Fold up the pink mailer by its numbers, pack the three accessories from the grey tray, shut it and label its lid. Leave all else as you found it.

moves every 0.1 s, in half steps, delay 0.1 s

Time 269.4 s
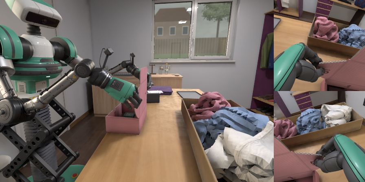C512 R496537391540567563580509440000t515537624i522549625m504553626r487556621l473549609e383546384 L513540469511567426403492478000t515462624i521450624m504446625r487448622l472450610e418532549

R463502533501544498500r500498499e463524519 L455504486497454501500t501486495
R465502538501544498500e470520518 L455506482498452499500
R471504544501546498500t503517494e485512512 L456510475496454498500t500488496i499507497r501504498
R476506546501546498500i498490496r500499500e496504512 L461512471495454497500i499508497r501502499
R482508549501544498500m501495498e509502522 L464514466495454497500
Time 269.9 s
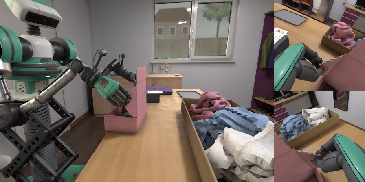C512 R488538396560567544553508416000t515538624i522550626m504553626r487555621l473549609e375552387 L504540467538566435417492444000t516461624i521448625m505447625r487450621l472450610e412541543

R486508549504544497500e522498523 L468514461495454497500t500487495
R494506546502540496500e532494521 L474514462492456494500t500488495m500502499r500499501
R499506542501534494500m500498499e534490517 L481514463490462488500t499488495i500507497
R497508532502522492500e518492509 L482518473486476479500
R493512523502510492500e499500497 L483524485483488471500
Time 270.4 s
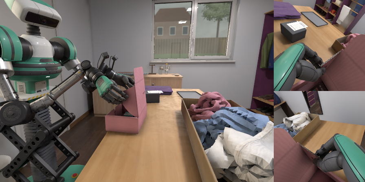C512 R484540405575565516515507401000t517538624i522553626m505552625r487555621l473549609e380551392 L496542460566559453447491415000t517462624i521447625m505448625r488451621l472450610e410548525

R485516517502502492500e481506493 L479528496484494469500
R480522512502500492500e469512491 L477534502486498475500
R482526504502498492500t500515494 L479534505489500478500t496488496r500501500
R482526500 L482534509490502484500i499510496
R485522499501498498500 L489530508494502490500
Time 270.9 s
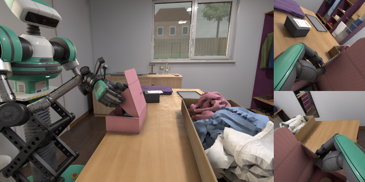C512 R480544408582557509505507400000t517539624i522554627m504552625r487555621l473549609e375552390 L491546460583532455455491411000t518462624i522447625m504447625r488451621l472450610e401552530

R491516500501498498500 L495522506496500494500
hold
L501510498
hold
Lt497488495r500502499
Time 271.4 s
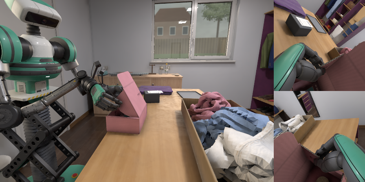C512 R477547407583555509506508400000t516539624i522553626m504553626r487555621l473549609e370553389 L489550461585525454455491411000t517462624i522448624m504447625r488451621l472450610e397553533

Rt501511496i498489496m500498499 Lt497485494i498510496
Rt500504499i499496499m500499500 Lt498481492i498511495m500503498r500503499
Rt500499500i500501500m500501500r500501500l500501500 Lm500504499
Rt500499500m500501500r500502500l500502500 Li499512495
Rt500498500i500502500m500502500r500503500l500503500 Lr501504498
Rt500498500i500502500m500503500r500503500l500503500
Rt500494500i500509501m500506500r500506500l500506500
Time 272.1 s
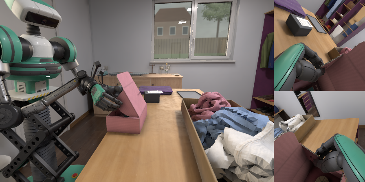C512 R477547408583556509506508400003t516537624i522556627m504555626r487557621l473551609e370553389 L489550461585525454455491411000t516462624i521449624m504448625r487452622l472450610e397553533

Rt500489500i500513499m500509500r500509500l499514500
Rt500485500i500517498m500514499r500511501l499518500
Rt500483500i499515498m500516499r500514501l500516501
Rt499486500i499512499m500513499r500516500l500515500
Rt499493500i499506500m500509500r500510500l501511500
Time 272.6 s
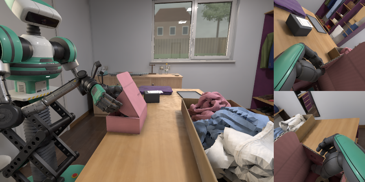C512 R478547408582556510507508401040t516519625i521576625m504573625r487572622l472572610e371553389 L489550462585525454455491411000t516462624i521449624m504448625r487452621l472450610e397553533

Ri500502500l500508499
hold
hold
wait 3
R498500499
R490494497
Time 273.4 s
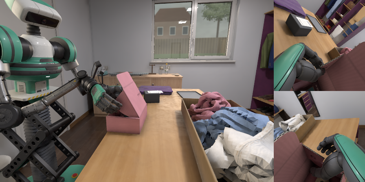C512 R477547408582556510506508401050t515514625i521579625m504579625r487580622l472582609e371553389 L489550461585525454455491411000t516462624i521449624m504448625r487452621l472450610e397553533

R482488495
R469478491
R459472483502500501500
R458472463e472496468 Lt498481492r501505498
R466474440499500502500e467490454
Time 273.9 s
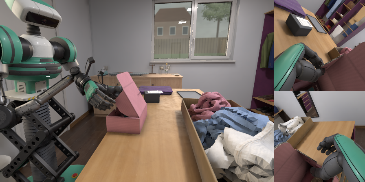C512 R471543406582556510507508401050t515514625i521579625m504579625r487580622l472582609e367554387 L489550461585525454455491411000t516462624i521449624m504448625r487452621l472450610e397553533

R483470433495492506500e477484448
R502462443489480512500e497476445
R528444467478460520500e535464444
R551430492469444529500e572450447
R563424505465438534500e596436457
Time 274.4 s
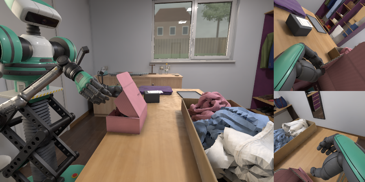C512 R469530393572567520529498404050t515514625i521579625m504579625r487580622l472582609e365548372 L489550461585525454455491411000t516462624i521449624m504448625r487452622l472450610e397553533

R566422511462434535500e604424468
R563424517462432535500e605416480
R557428525462432535500e598412492
R539442542465430529500 Lt498480492m500502499r501506497
R515458562468426524500
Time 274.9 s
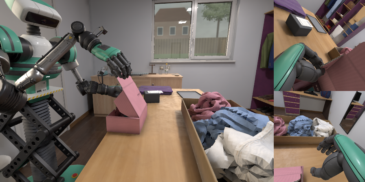C512 R484511398530592525582489443050t515514625i521579625m504579625r487580622l472582609e392527365 L489550461585525454455491411000t515462624i521449624m504448625r487452622l472450610e397553533

R493472580470424518500
R480480591474422516500
R475484597474422516500
R475486597474422516500
R478490596475422514500
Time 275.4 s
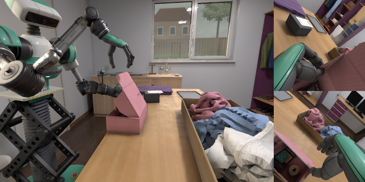C512 R480505418502599511600497508050t515514625i521579625m504579625r487580622l472582609e406514370 L489550461585525454455491411000t515462624i521449624m504448625r487452622l472450610e397553533

R481494594478422511500
R493504588485422508500
R505514579491424504500e525466535
R508516558497440501500e515464514
R508512538500460500500e509472505
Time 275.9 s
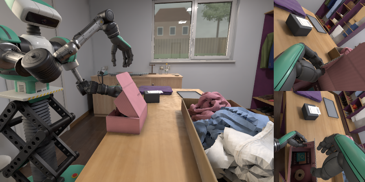C512 R476505443493599490564512576050t515514625i521579625m504579625r487580622l472582609e416504383 L489550461585525454455491411000t515463624i521450624m504448625r487452622l472450610e397553533

R504508518502480501500e504486502
hold
hold
R501500498
Lt498481492r502507496
